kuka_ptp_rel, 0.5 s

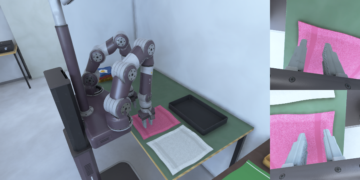R joints -17 25 28 137 0 -14 -73, 268 -127 875, 6 2 -100, -100 1 -6, 34. L joints -27 27 24 135 0 -10 -63, 277 79 877, 7 -4 -100, 100 0 7, 33. Torso joints 735. Base. Camera -184 -806 1629, 42 75 -52, 85 -53 -7

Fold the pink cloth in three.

R: PTP_REL {A1 -2.77, A2 4.32, A3 6.12, A4 -0.79, A5 0.86, A6 -9.45, A7 3.64}
L: PTP_REL {A1 -3.01, A2 4.11, A3 5.06, A4 -0.69, A5 0.23, A6 -8.60, A7 0.84}
